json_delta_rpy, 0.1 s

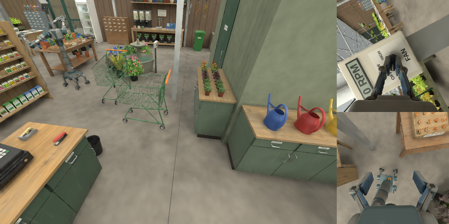R 323 -112 1280, 45 4 -89, 10 -100 1, 96. L 611 397 1271, 94 -25 -25, -10 50 -86, 12. Base. Camera -3667 2537 1985, 25 -74 -62, -94 -35 3

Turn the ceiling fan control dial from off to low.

{"left": {"position": {"x": 0.2, "y": -0.6, "z": 0.5}, "rotation": {"roll": 3.7, "pitch": 0.7, "yaw": 0.0}, "grip": 0.00}}
